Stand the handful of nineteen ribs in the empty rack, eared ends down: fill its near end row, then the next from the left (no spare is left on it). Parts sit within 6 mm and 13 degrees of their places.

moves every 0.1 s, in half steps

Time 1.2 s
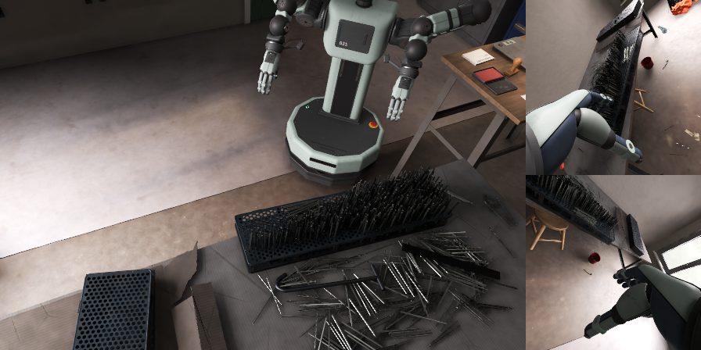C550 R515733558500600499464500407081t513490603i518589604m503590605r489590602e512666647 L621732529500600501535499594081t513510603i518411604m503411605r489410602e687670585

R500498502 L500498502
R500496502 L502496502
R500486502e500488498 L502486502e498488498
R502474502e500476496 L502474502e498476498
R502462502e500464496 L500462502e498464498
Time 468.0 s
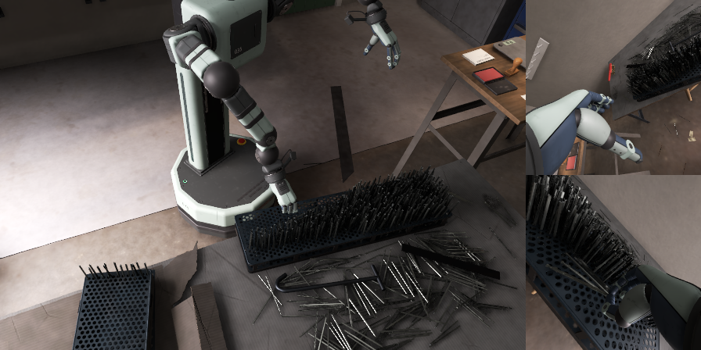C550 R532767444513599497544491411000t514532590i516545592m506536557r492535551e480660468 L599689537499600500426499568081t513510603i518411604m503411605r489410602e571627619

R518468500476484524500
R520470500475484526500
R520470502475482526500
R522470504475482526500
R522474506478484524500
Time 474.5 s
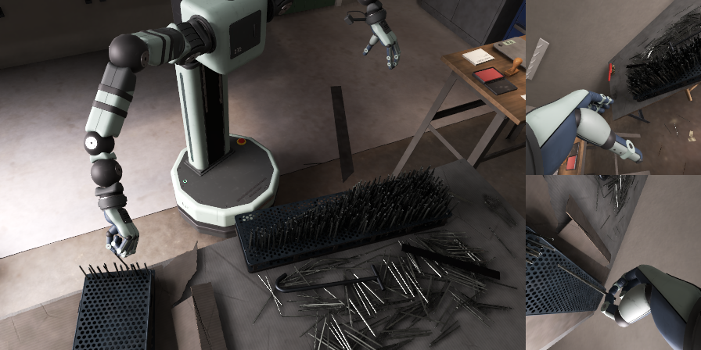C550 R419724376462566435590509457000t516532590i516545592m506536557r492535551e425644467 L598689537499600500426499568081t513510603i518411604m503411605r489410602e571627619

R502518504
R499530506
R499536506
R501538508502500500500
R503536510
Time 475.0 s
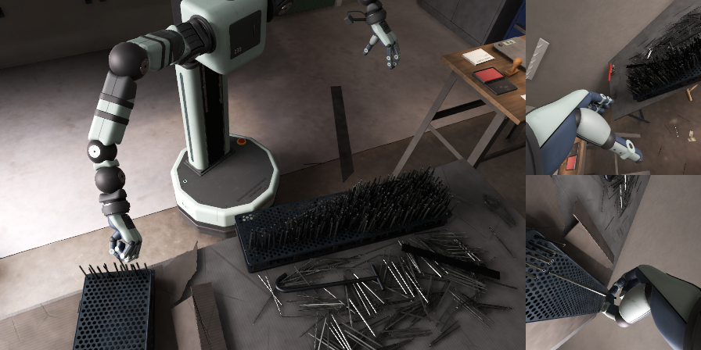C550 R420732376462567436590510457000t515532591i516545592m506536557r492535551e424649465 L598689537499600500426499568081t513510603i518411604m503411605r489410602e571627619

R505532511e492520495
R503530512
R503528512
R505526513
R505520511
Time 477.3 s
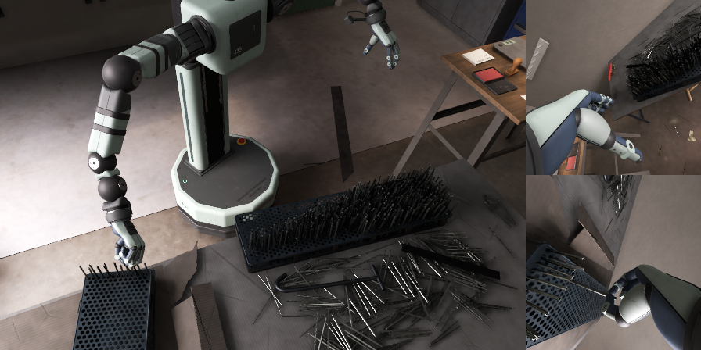C550 R420742379468569435589500455000t515532591i516545592m506536557r492535551e419657464 L598689537499600500426499568081t513510603i518411604m503411605r489410602e571627619

R500498502499502494500
R502498504499502494500
R503500506498500496500
R505500507496500496500
R505500507498502496500
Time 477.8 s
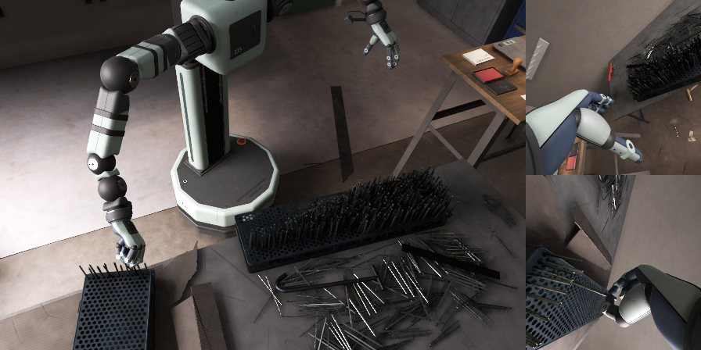C550 R420743379470569434589495454000t515532591i516545592m506536557r492535551e417658465 L598689537499600500426499568081t513510603i518411604m503411605r489410602e571627619

R505500507498502496500
hold
hold
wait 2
R500498504500500498500
hold
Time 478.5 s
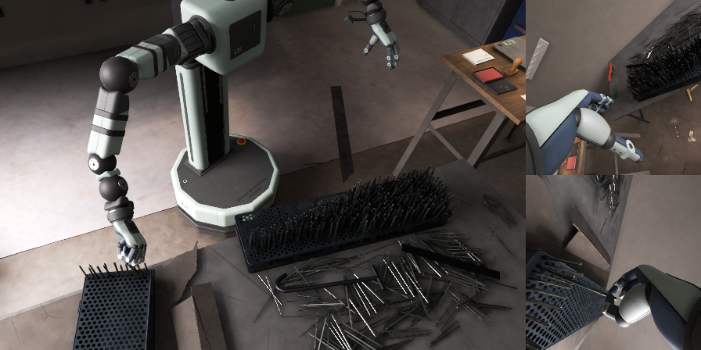C550 R421743380471570434588493454000t515532591i516545592m506536557r492535551e417658465 L598689537499600500426499568081t513510603i518411604m503411605r489410602e571627619

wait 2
R499500506
R501502508
R501504508
R502504504502500500500
R500506504
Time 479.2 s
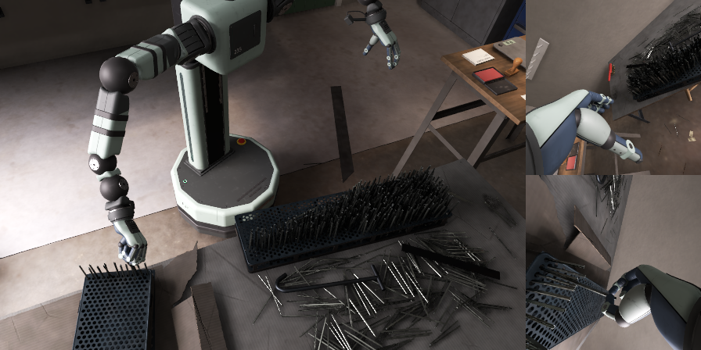C550 R421744381471570435588493454000t515532591i516545592m506536557r492535551e417658465 L598689537499600500426499568081t513510603i518411604m503411605r489410602e571627619

R500508502
R500510502
R500506502
R500502502
hold
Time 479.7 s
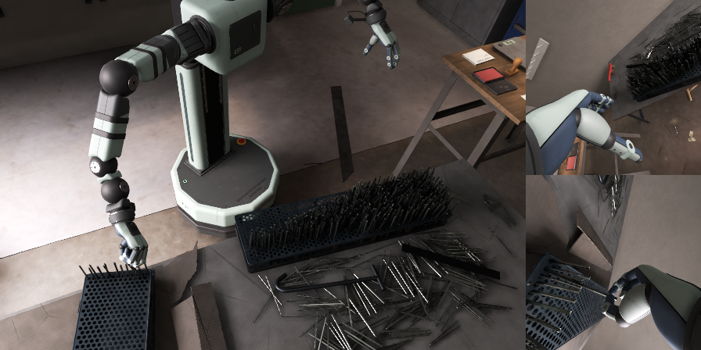C550 R421747381471570435588493454000t514532590i516545592m506536557r492535551e416660465 L598689537499600500426499568081t513510603i518411604m503411605r489410602e571627619

hold
hold
hold
R500498504498500502500
hold
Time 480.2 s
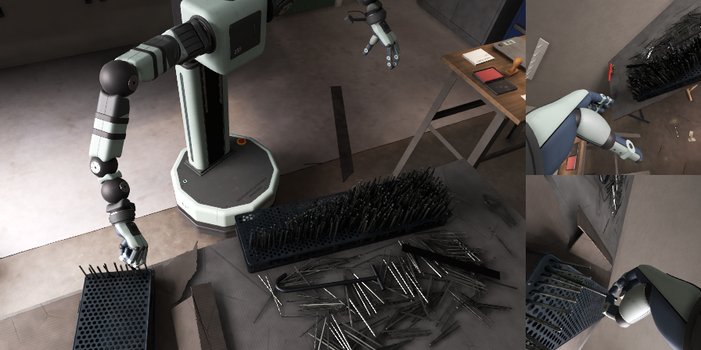C550 R421747381471570435588493454000t514532590i516545592m506536557r492535551e416660465 L598689537499600500426499568081t513510603i518411604m503411605r489410602e571627619

R500496504498500504500
R500496504
R502496504498500504500
R502496504
R502500504
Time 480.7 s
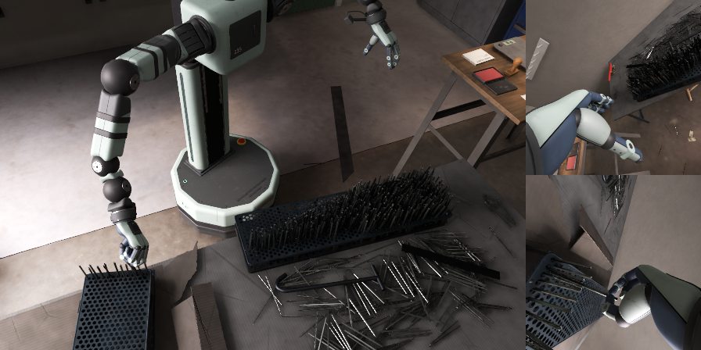C550 R421747381469568434588495454000t514532590i516545592m506536557r492535551e417659464 L598689537499600500426499568081t513510603i518411604m503411605r489410602e571627619

R502506504
R499510506
R497514506t502503499
R500514504
R502512504
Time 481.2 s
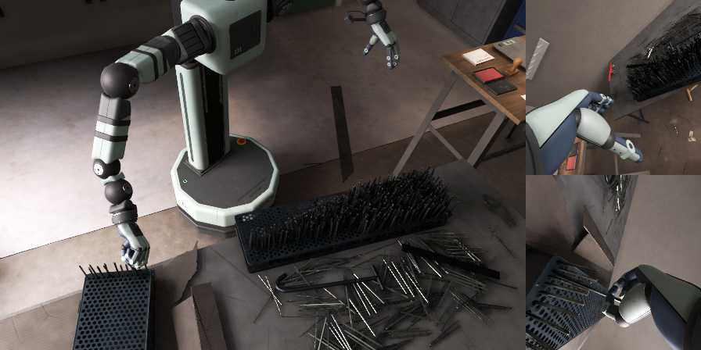C550 R421750382469568434588495454000t515532591i516545592m506536557r492535551e417662464 L598689537499600500426499568081t513510603i518411604m503411605r489410602e571627619

R500506504
hold
R500500502
hold
hold
hold
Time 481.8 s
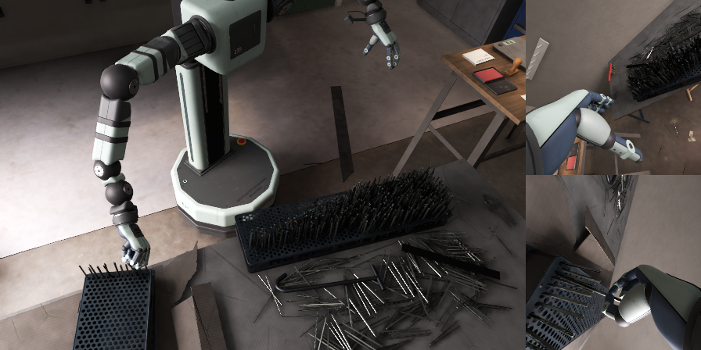C550 R421751382469568434588495454000t515532591i516545592m506536557r492535551e416663464 L598689537499600500426499568081t513510603i518411604m503411605r489410602e571627619

R500494500
R502492498
R502494498498500502500
R502500500
R500506504
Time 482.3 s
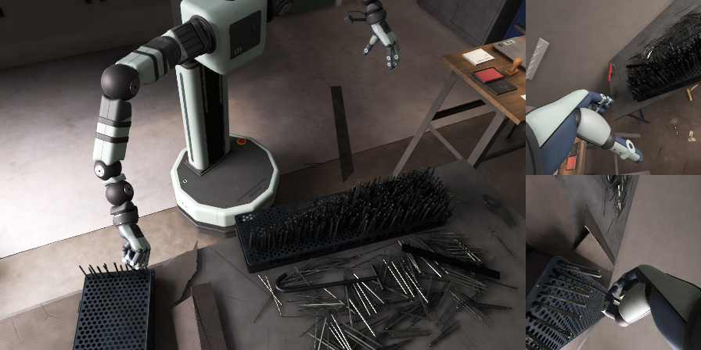C550 R422751381469568433588495454000t516533591i516545592m506536557r492535551e417663464 L598689537499600500426499568081t513510603i518411604m503411605r489410602e571627619

R500508504
R500506504
R500504504
hold
hold
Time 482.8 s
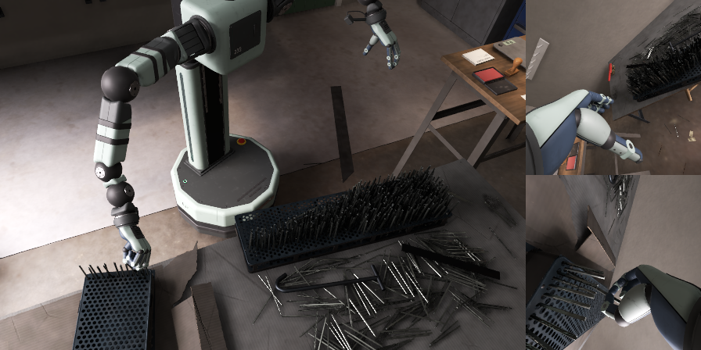C550 R422752381469568433588495454000t516533591i516545592m506536557r492535551e416664464 L598689537499600500426499568081t513510603i518411604m503411605r489410602e571627619

R500498502
hold
hold
Rt499502499
hold
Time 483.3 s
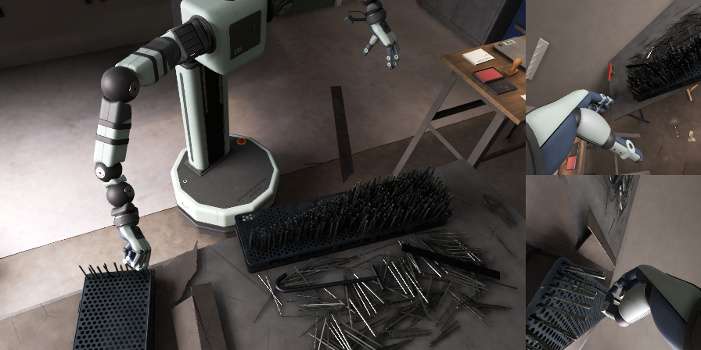C550 R422752381469568433588495454000t516533591i516545592m506536557r492535551e416664464 L598689537499600500426499568081t513510603i518411604m503411605r489410602e571627619

hold
R501500506496500500500
R501502510494500501500
R501504512492500501500e488510503
R501504512490500501500
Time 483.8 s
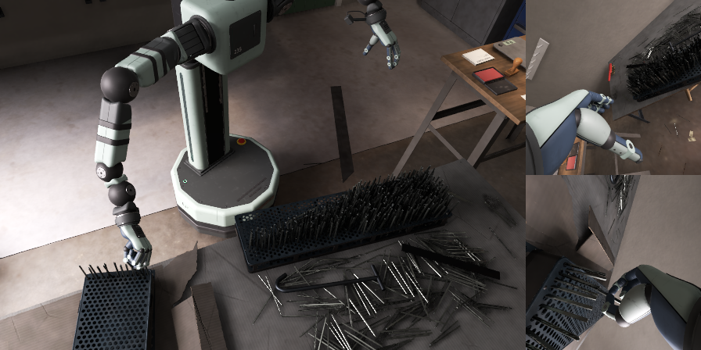C550 R422753383468565431589494454000t514532591i516545592m506536557r492535551e415665464 L598689537499600500426499568081t513510603i518411604m503411605r489410602e571627619

R501504512490500501500
R501506510490500501500
R501504510492500501500
R501502510492500501500
Rt500501500i500499500
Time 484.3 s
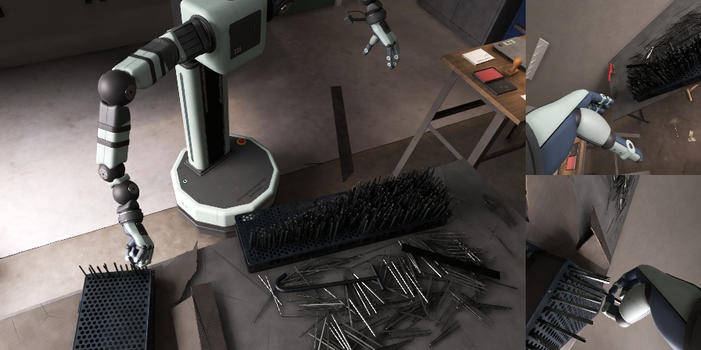C550 R422754385468559426589491454000t514532591i516545592m506536557r492535551e413668464 L598689537499600500426499568081t513510603i518411604m503411605r489410602e571627619

R502500504t500499500i500501500
hold
R500498502t500498500i500502500
Rt500496500i499505500m500500502r500500502
Rt500493500i499507500r500499503
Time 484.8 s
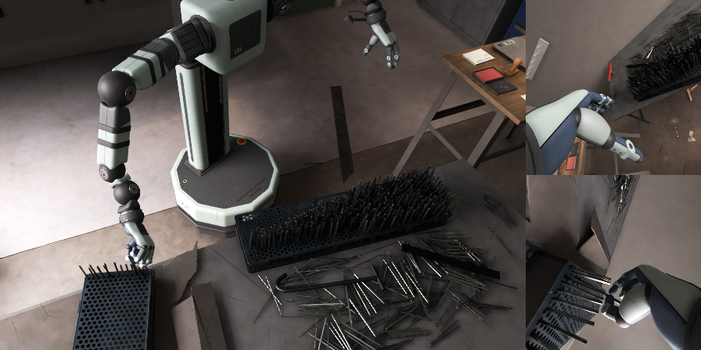C550 R422755385468558426589491454000t514531591i516547592m506536557r492535551e413668464 L598689537499600500426499568081t513510603i518411604m503411605r489410602e571627619

Ri499507500m500501503r500499504
Rm500500502
Rm500500502
Rm500500502r500500501
hold
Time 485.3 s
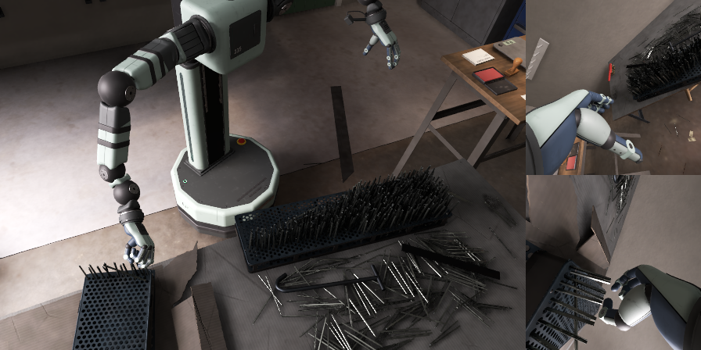C550 R422755385468558426589491454008t514525591i515554592m506536561r492534555e413668464 L598689537499600500426499568081t513510603i518411604m503411605r489410602e571627619

hold
R500494502
R500490502
R500484502
R500480502
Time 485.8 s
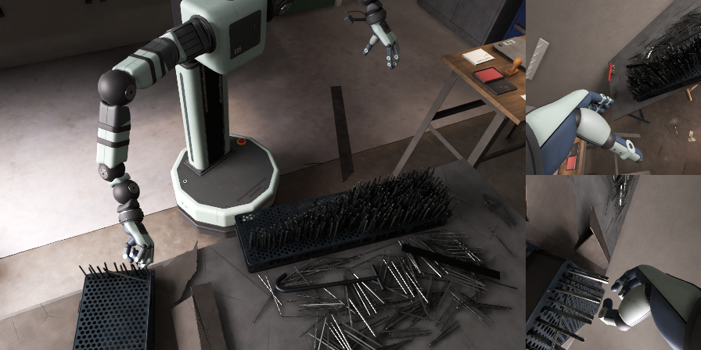C550 R422753385468558426589491454009t514524591i514554592m506537562r492534555e414667464 L598689537499600500426499568081t513510603i518411604m503411605r489410602e571627619

R500484502
hold
hold
hold
hold
R500482504
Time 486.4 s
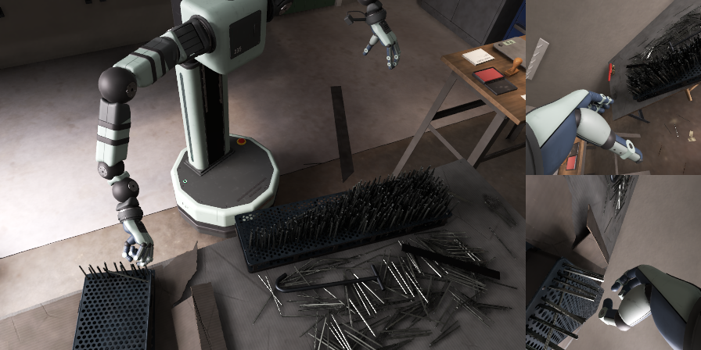C550 R422752385468558426589491454009t514524591i514554592m506537562r492534555e414665464 L598689537499600500426499568081t513510603i518411604m503411605r489410602e571627619

R500468504
R500456500
R496456498
R491456493
R485460488
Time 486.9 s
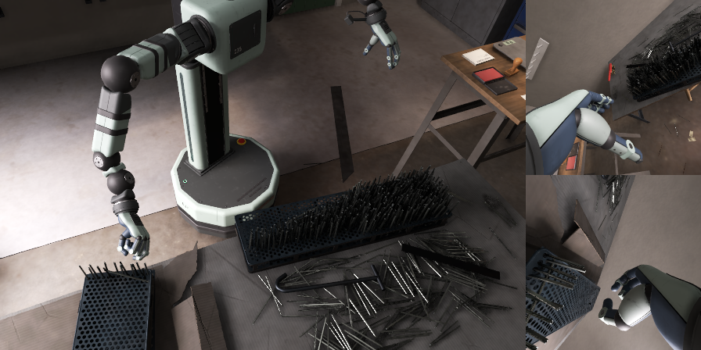C550 R421741384468558425589491455009t514524591i514554592m506537562r492534555e418657465 L598689537499600500426499568081t513510603i518411604m503411605r489410602e571627619

R480466482
R476472478
R474474475
R474472475e487502505
R474472475
